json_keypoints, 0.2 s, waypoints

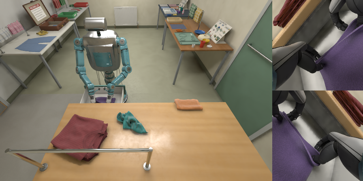R 556 -76 670, -5 -1 -100, 99 15 -5, 27, tips 15 26 124, 21 68 125, 4 68 125. L 557 88 669, -5 0 -100, -99 16 5, 17, tips 16 -32 123, 21 -64 125, 4 -63 125. Base. Camera 1420 388 1793, -70 0 -72, 1 100 -1
{"right": {"points": [562.5, -74.1, 789.8, 532.9, -79.3, 671.2, 579.7, -71.9, 668.7], "thumb": [14.7, 25.6, 124.5], "index": [21.2, 68.0, 125.2], "middle": [3.9, 68.0, 125.4]}, "left": {"points": [562.2, 87.1, 789.3, 538.5, 90.6, 670.3, 575.1, 84.6, 668.6], "thumb": [15.9, -31.7, 122.8], "index": [21.0, -64.3, 124.7], "middle": [3.9, -63.4, 124.6]}, "base": [0.0, 0.0, 0.000]}

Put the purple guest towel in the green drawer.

{"right": {"points": [558.6, -75.5, 792.1, 539.1, -78.2, 671.5, 585.1, -71.0, 672.9], "thumb": [15.0, 25.9, 124.1], "index": [21.1, 67.1, 125.3], "middle": [4.0, 67.8, 125.3]}, "left": {"points": [558.9, 88.9, 792.4, 542.9, 91.0, 671.8, 582.7, 84.5, 673.1], "thumb": [15.8, -29.2, 123.8], "index": [21.0, -65.1, 124.5], "middle": [3.9, -62.8, 124.5]}}
